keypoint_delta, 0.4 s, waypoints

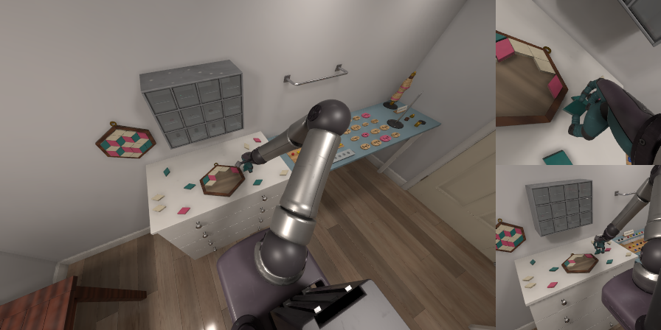R -4 748 586, 1 100 -1, -44 1 90, 17, tips 17 24 107, 17 68 108, 7 44 67, -10 41 59, -22 41 54. Base. Camera 795, 0 78 63, 100 0 0

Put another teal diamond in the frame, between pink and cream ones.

R421503491499499517500499482t500503499i501496499m500500500r500500500l500500500 B500500500
